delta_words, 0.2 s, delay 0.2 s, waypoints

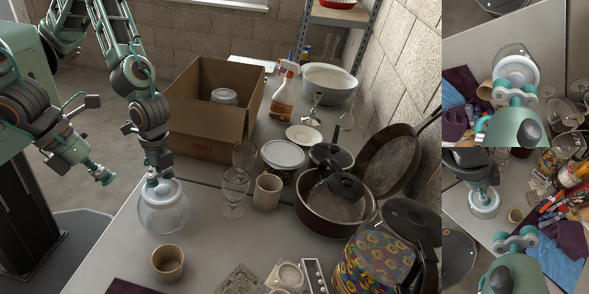R -203 396 406, 57 82 -2, 60 -44 -67, 40. L -124 510 524, 6 100 -8, 72 1 69, 0. Camera 1411, 3 61 80, 100 -6 0

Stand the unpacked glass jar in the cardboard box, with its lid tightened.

R away 1 tipaway 0 L right 4 down 31 near 4 tipaway 4 tipleft 4
